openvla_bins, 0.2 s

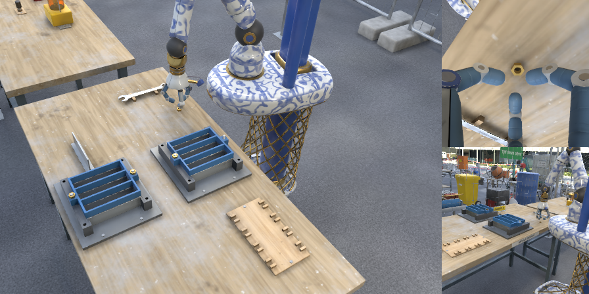R -169 -174 1649, -5 73 68, -67 48 -56, 30, tips 0 -23 133, 20 11 133, -20 11 133. Base. Camera 1031, 5 -73 -68

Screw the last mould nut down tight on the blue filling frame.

129 138 135 128 130 130 54 128 128 128 128 128 128 128 128 128 128 128 128
